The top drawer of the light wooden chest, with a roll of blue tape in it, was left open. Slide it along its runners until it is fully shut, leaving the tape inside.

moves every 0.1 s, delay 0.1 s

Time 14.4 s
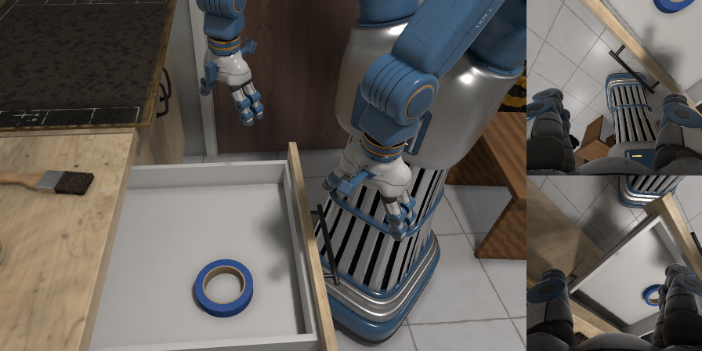C545 R483621424500600500575500434114t500428616i515570617m485570617e508507467 L543624355500600500425500566115t500572616i515429617m485429617e587513384

hold
R507499499499502500500
R518498496499505501500
R531499492498508501500
R542501488497510501500
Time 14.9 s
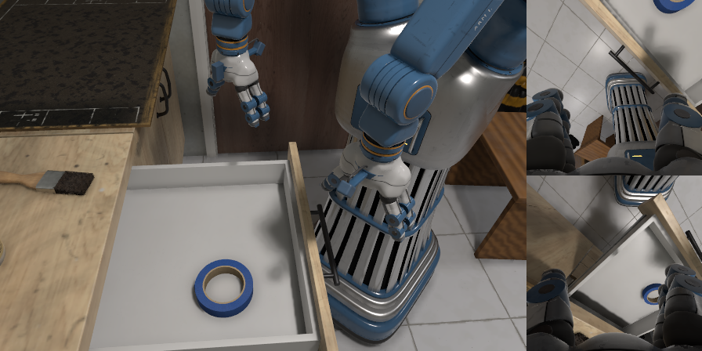C545 R488620422499600499572500430114t500428616i515570617m485570617e509506466 L543624355500600500425500566115t500572616i515429617m485429617e587513384

R548505485496512501500
R549510483496514501500
R549515482496514502500
R547519481496514502500
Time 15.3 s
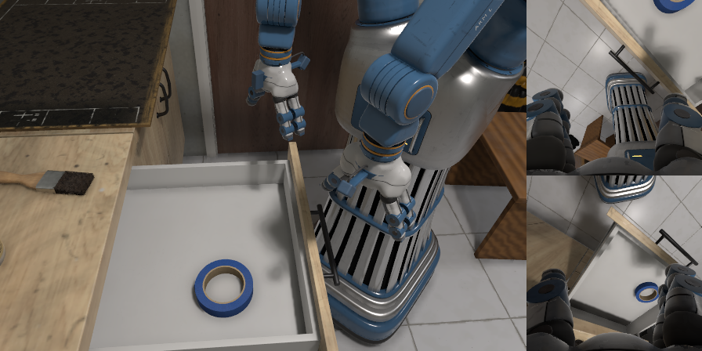C545 R508624416497600493557496418114t500428616i515570617m485570617e520502457 L543624355500600500425500566115t500572616i515429617m485429617e587513384

R545523480496514501500
R543527480496514501500
R541530480496514502500
R538532479495514502500
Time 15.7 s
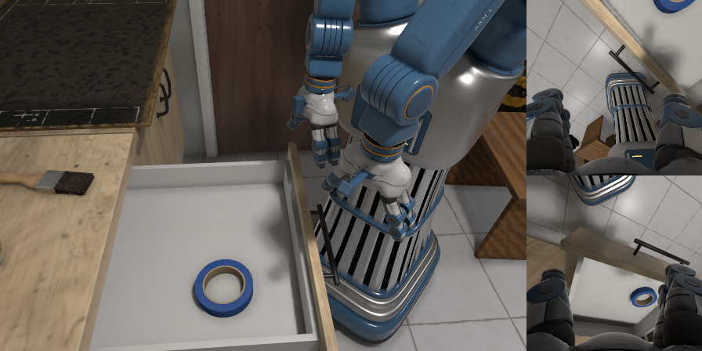C545 R528635407492599489539492408114t500428616i515570617m485570617e538506436 L543624355500600500425500566115t500572616i515429617m485429617e587513384

R536534479495513501500
R533537479496513501500
R528541479496514502500 L500499501
R524544478495514502500
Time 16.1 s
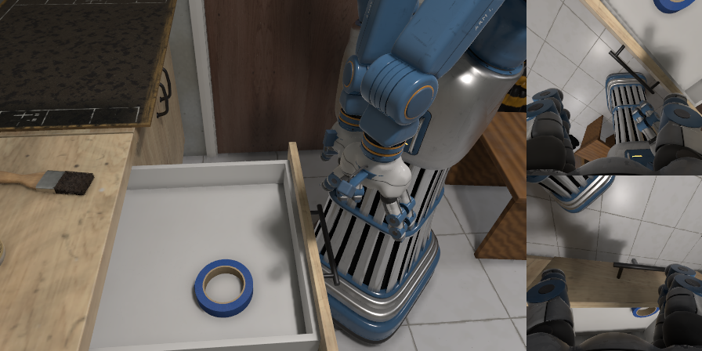C545 R543651397487598485519487403114t500428616i515570617m485570617e559520420 L543624355500600500425500566115t500572616i515429617m485429617e587513384

R516544480495513501500
R507543483496512501500
R498536488497510501500
R491525493497507501500
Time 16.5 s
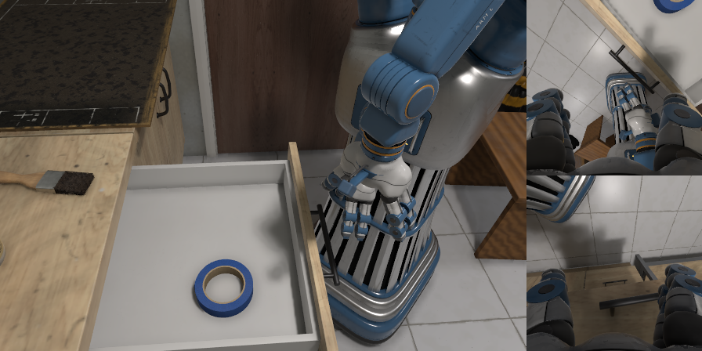C545 R549670389482597482500481402114t500428616i515570617m485570617e572541411 L543624355500600500425500566115t500572616i515429617m485429617e587512384

R491513497498504500500
R496505499
hold
hold
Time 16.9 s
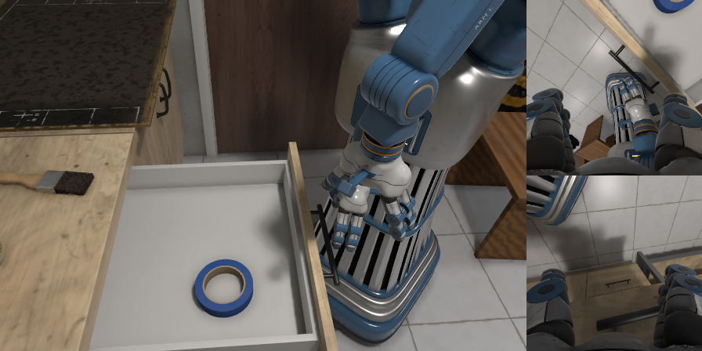C545 R546676388480596481494479402114t500428616i515570617m485570617e571548410 L543624355500600500425500566115t500572616i515429617m485429617e587512384

R500499501
hold
R498499500
R491500499500500501500
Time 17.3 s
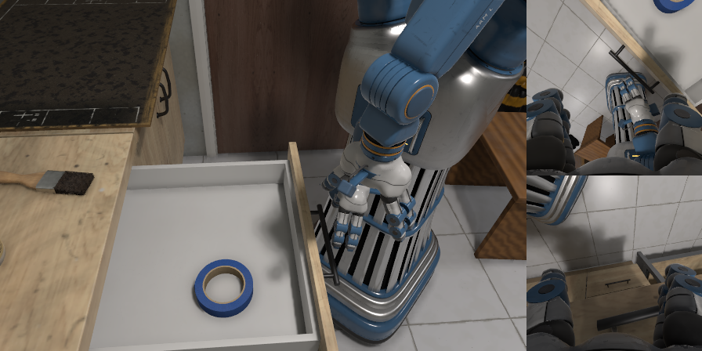C545 R546676388480596481495479402114t500428616i515570617m485570617e571548410 L543624355500600500425500566115t500572616i515429617m485429617e587512384

R482500499499500501500
R473501499498500502500
R463502498497501503500m497500500
R454503497497501503500m496500500
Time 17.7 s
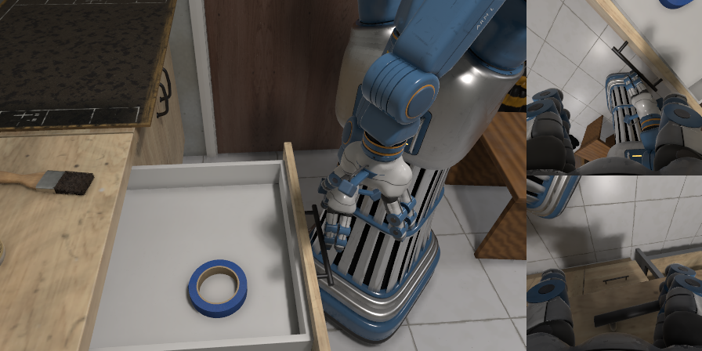C545 R537676387478595479496477403114t500428616i515570617m490570617e567549409 L543624355500600500425500566115t500572616i515429617m485429617e587512384

R449503497497501503500m495500500
R447502497496502504500
R447502497496502504500m494500500
R447503497496501504500m493500500
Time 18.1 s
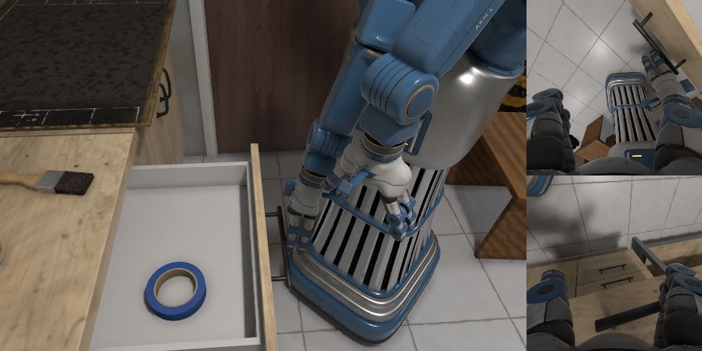C545 R516677385473593474497472404114t500428616i515570617m489571617e554553410 L543624355500600500425500566115t500572616i515429617m485429617e587512384

R447502497496501504500
R447502497496501503500m493500500
R447502497496502503500m492500500
R447502498496502504500m492500501
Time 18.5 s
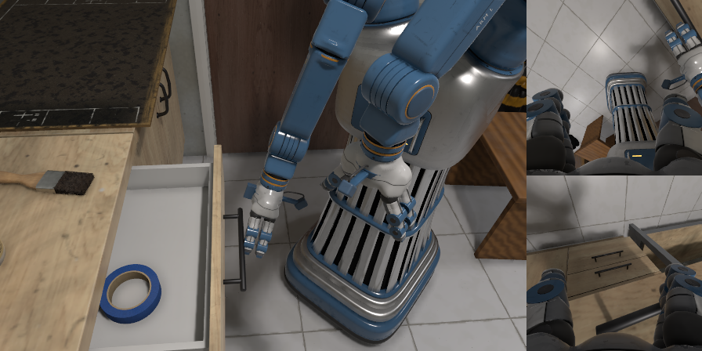C545 R494679384468590469500467406114t500428616i515570617m487571617e539557413 L543624355500600500425500566115t500572616i515429617m485429617e587512384

R447502498496501504500m492499501
R447501497495501504500m493498501
R447501497495501504500
R447501498495502504500
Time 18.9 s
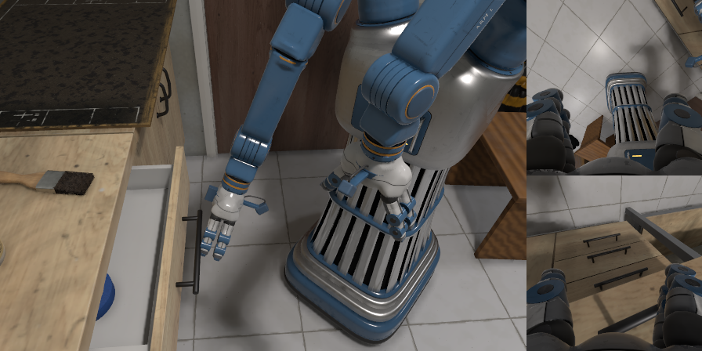C545 R472680382463586464502462408114t500428616i515570617m484572617e525564419 L543624355500600500425500566115t500572616i515429617m485429617e587512384

R449501498495502503500m494498500
R454501498496501503500
R460500498496501503500m496498500
R469500498497501502500
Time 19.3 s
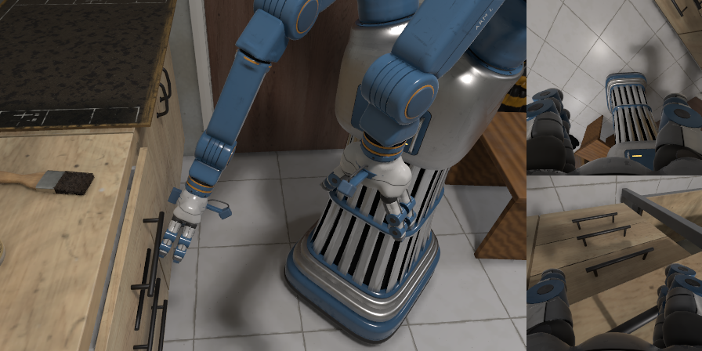C545 R452681381458582460504457410114t500428616i515570617m482570618e512573430 L543624355500600500425500566115t500572616i515429617m485429617e587512384

R476499499497501502500
R483499500m498500500
R487499500m498501500
R489499499
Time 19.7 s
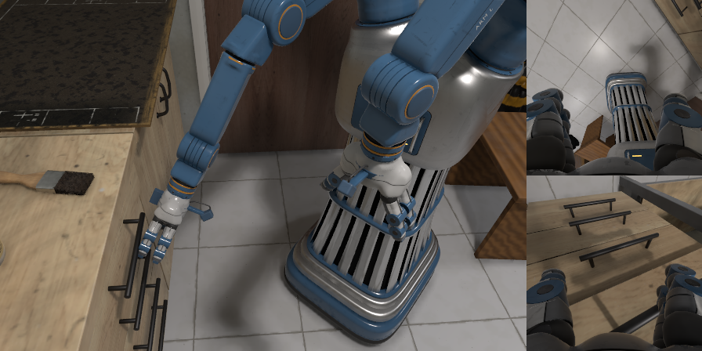C545 R443681380456579458504455411114t500428616i515570617m482569618e506580437 L543624355500600500425500566115t500572616i515429617m485429617e587512384

R492500499499500501500m499501499
R495499500m501501499
Rm501501499
hold
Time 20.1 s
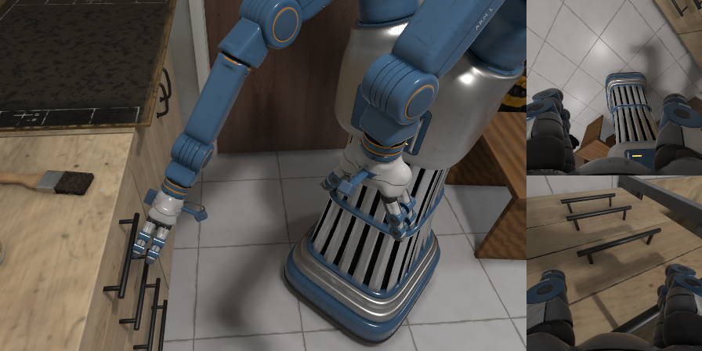C545 R440682380456579457505455411114t500428616i515570617m484569618e504584440 L543624355500600500425500566115t500572616i515429617m485429617e587512384

Rm500502500
R503499500
R512497500
R524494501
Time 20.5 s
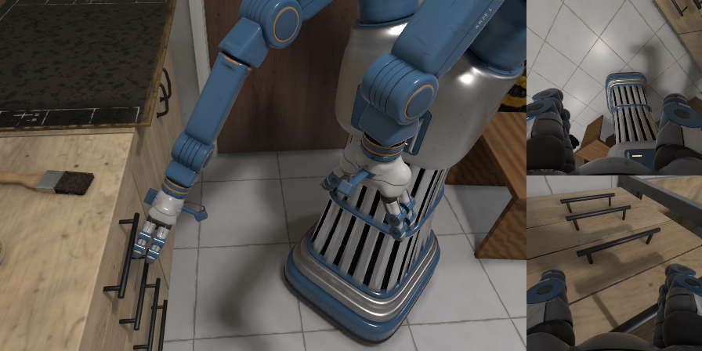C545 R441681380455579457505454411114t500428616i515570617m485572617e505583440 L543624355500600500425500566115t500572616i515429617m485429617e587512384

R535488502m500499500
R540481503
R540476504
R537474504
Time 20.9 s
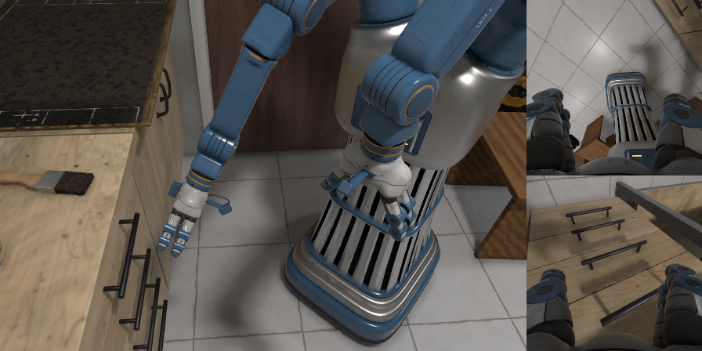C545 R456675381455578457505454411114t500428616i515570617m485570618e515569427 L543624355500600500425500566115t500572616i515429617m485429617e587512384

R529478503
R520484501
R510492500
R503498500
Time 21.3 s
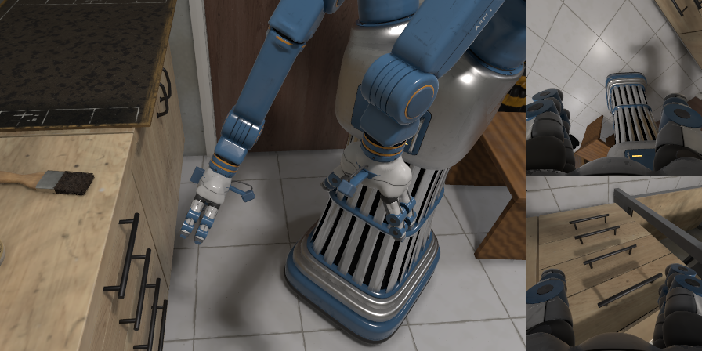C545 R467666382455578457504454411114t500428616i515570617m485571617e525556419 L543624355500600500425500566115t500572616i515429617m485429617e587513384

hold
hold
hold
hold
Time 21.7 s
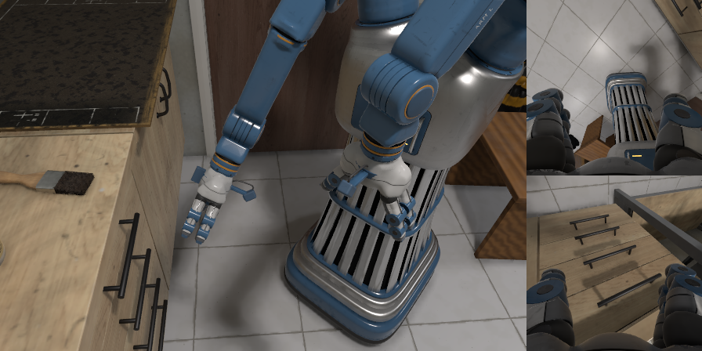C545 R467666382455579457504454411114t500428616i515570617m485571617e526555419 L543624355500600500425500566115t500572616i515429617m485429617e587512384

hold
hold
hold
hold
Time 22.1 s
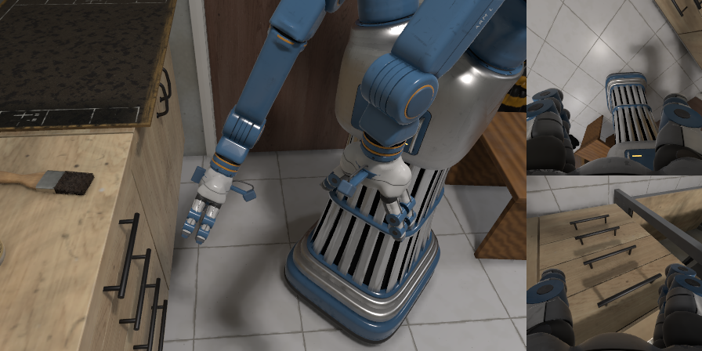C545 R467666382455579457504454411114t500428616i515570617m485571617e526556419 L543624355500600500425500566115t500572616i515429617m485429617e587512384

hold
hold
hold
hold
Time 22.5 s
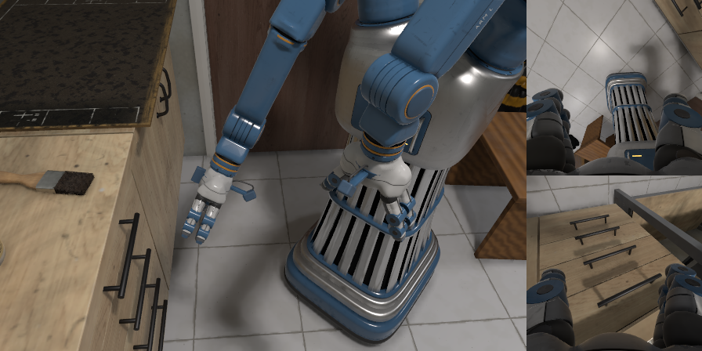C545 R467666382455579457504454411114t500428616i515570617m485571617e526556419 L543624355500600500425500566115t500572616i515429617m485429617e587512384

hold
hold
hold
hold
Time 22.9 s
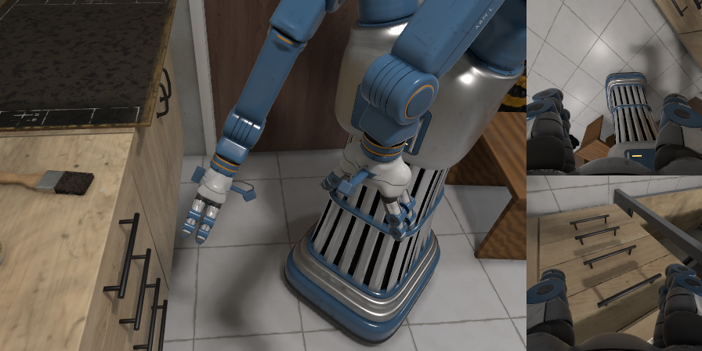C545 R467666382455579457504454411114t500428616i515570617m485571617e526556419 L543624355500600500425500566115t500572616i515429617m485429617e587512384

done
